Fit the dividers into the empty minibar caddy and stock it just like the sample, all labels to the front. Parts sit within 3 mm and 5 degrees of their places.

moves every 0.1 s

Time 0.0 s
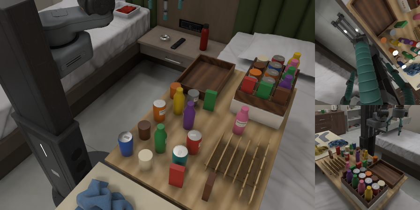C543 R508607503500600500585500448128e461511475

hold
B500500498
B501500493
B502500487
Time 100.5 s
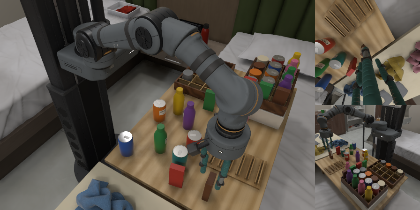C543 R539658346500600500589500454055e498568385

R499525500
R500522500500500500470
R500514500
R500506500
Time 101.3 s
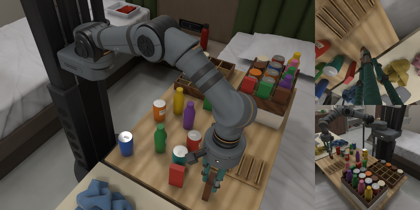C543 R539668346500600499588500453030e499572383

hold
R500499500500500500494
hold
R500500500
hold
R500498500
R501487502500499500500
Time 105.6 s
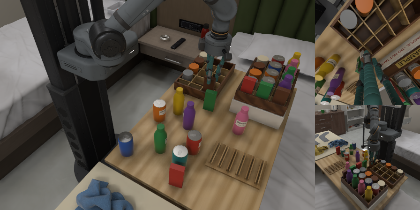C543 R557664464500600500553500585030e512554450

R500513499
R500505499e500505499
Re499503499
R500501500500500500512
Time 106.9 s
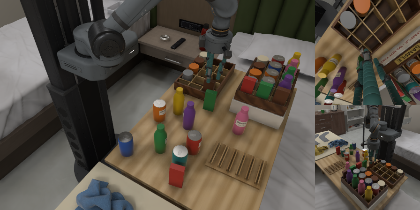C543 R557658463501600500559499581042e510552449

R499487493500532501500
R499493492500537501504
R500497491500538500500
R499498491500538500500
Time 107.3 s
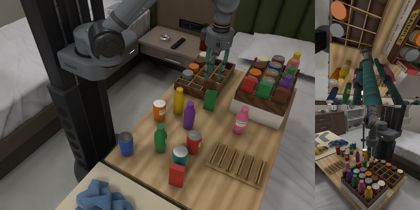C543 R557654460501600500592500540046e508550446

R499499491500538500500e497502494
R499500491500538500500e497503494
R499500492500538500503e498503495
R499500492500538500504
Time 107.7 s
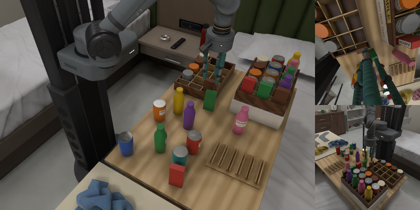C543 R556654456501600500598499483049e506550444

R499501491500538500500
R499501491500538500500
R499501492500539500500
R499501492500539500503
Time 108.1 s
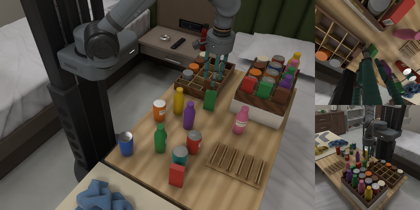C543 R556654452500600500572499431050e506550442

R499502491500538500500
R499502491500538500500
R499502491500538500500
R499502491500538500500
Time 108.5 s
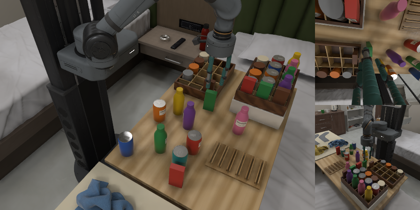C543 R555655448500600499522499403053e505551440

R499503491500538500500
R499503492500537500503e496506494
R499504494500530500500e498505496
R499504495500522499500
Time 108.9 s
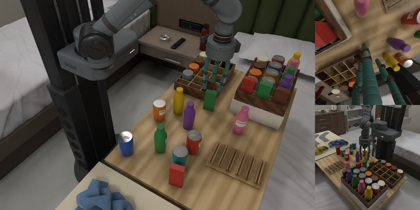C543 R555656445500600500470500405056e505552438

R501503498500512499500
R501501499500504500500
hold
hold
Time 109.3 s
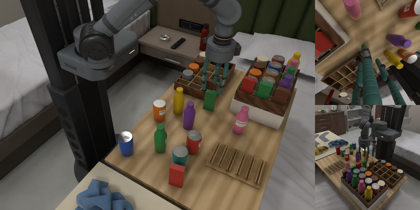C543 R555657444500600500459500409056e505553437

hold
hold
R499511501
R499521501500499500500
R500525500
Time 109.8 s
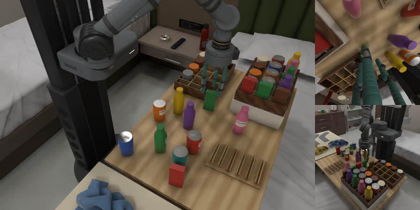C543 R555663444500600500460500408056e506555438

R500522500500499500469
R500514500
R500505500500500499500
R500501500
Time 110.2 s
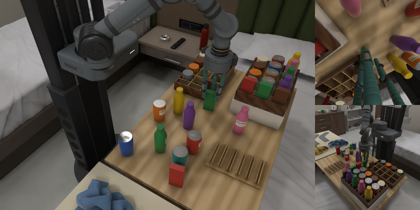C543 R555668444500600499460500408039e509558438

hold
hold
hold
hold
R500500500500500500494
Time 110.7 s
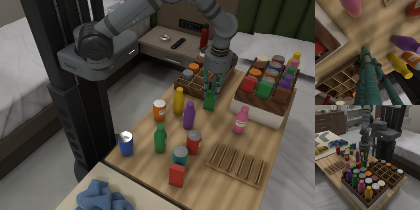C543 R555668444500600500460500408030e508558438

hold
hold
R500487500
R500472501
R498459504
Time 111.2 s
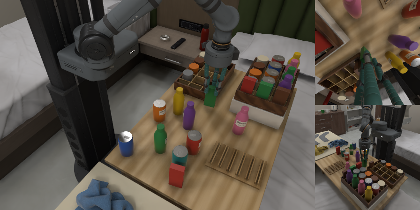C543 R555660445501600500461500408030e506555438

R496452507500501501500
R493450513500503501500
R490453520500504501500
R485459528499504501500
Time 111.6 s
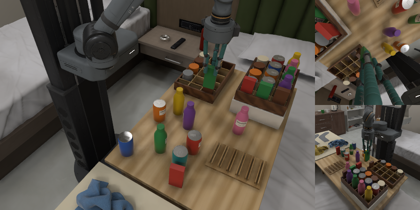C543 R551639451501600500456500410030e498544439

R482467534500505501500
R480486538500506501500
R481507537500506501500
R487529527500505500500e501510513
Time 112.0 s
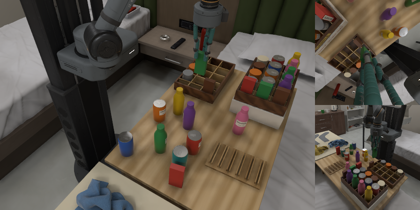C543 R543636467500600499449499414030e493540446

R493543515501503500500
R497541506
R499531501
R500517500
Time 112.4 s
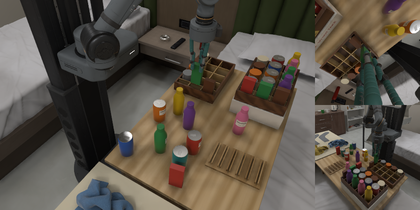C543 R542652470500600500448500415030e497546450

hold
hold
hold
R500507500
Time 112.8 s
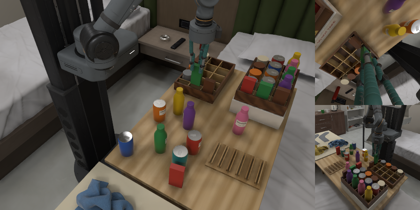C543 R542653470500600500448500415030e497547450

R500515501499501500500
R500519501
R500520500500500499500
R500521500
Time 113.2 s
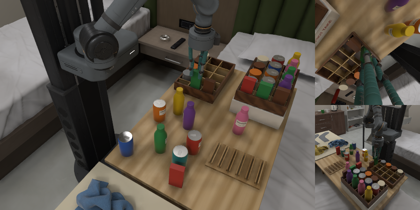C543 R542661470501600499447500415030e499550451

R499520500
R500513499
R500505500
R500501500
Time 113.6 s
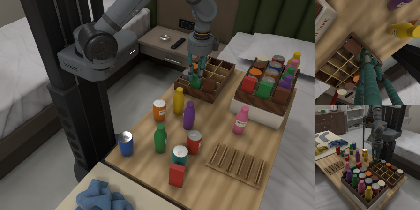C543 R542666470501600499447500415030e501553452

R500501500500500500512
R500501500
hold
hold
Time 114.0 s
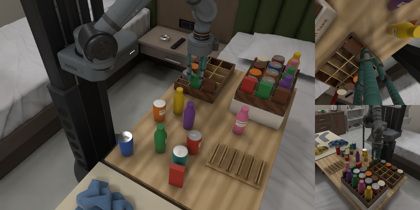C543 R542666470501600499447500415042e501553452

hold
hold
R500487500
R500474499
R497466491500498500500
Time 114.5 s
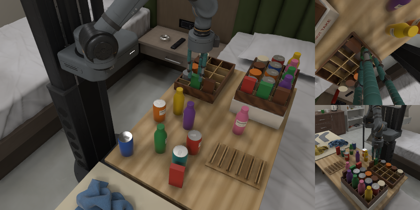C543 R542661470501600500447500415042e499550451

R495465480499495500505
R492472466500492501500
R489483455500489501509
R488492449500488501500
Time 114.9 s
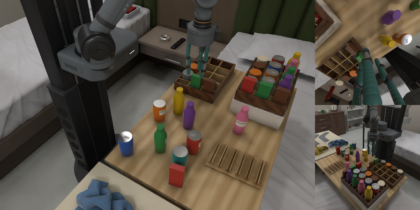C543 R539649456501600500457500410051e491542442

R487497447499488501503
R487499448499488501500
R488500448500488501504
R488501448500488500500
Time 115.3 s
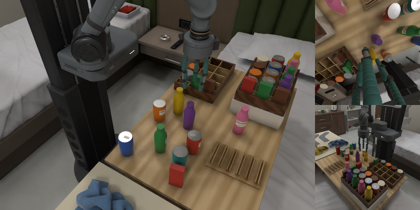C543 R533648433501600500475500403058e484540430

R488501448499487500504e486502476
R487501448499487500500
R487501448500488500504
R488501448500488501500
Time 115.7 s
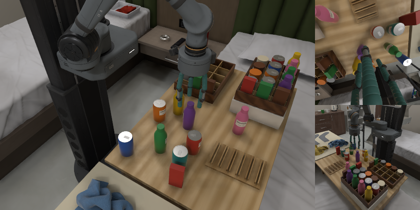C543 R527648411501600500494500400065e479541419

R488501448499487501504
R488502448499487500500
R487505449499488500504
R488512450499489500500
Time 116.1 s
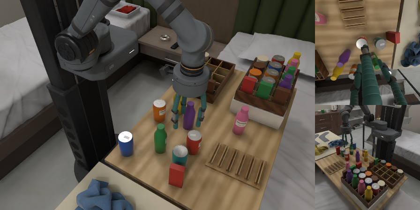C543 R521650388500600500513500401072e477543408

R490518455499489500500
R493523469499492500500
R496524483499496500500
R499515494
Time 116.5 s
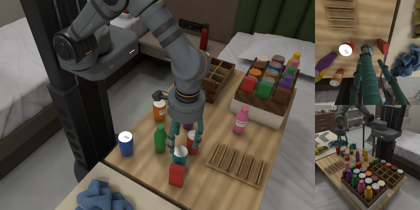C543 R517658374500600500524501403073e478549399

hold
hold
hold
R499510500
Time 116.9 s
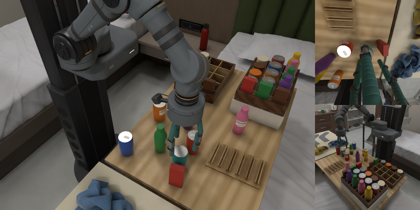C543 R517660374500600500525500403073e479550399

R499520500500499500500
R499523501
R500520501500500499460
R500513500500500499460
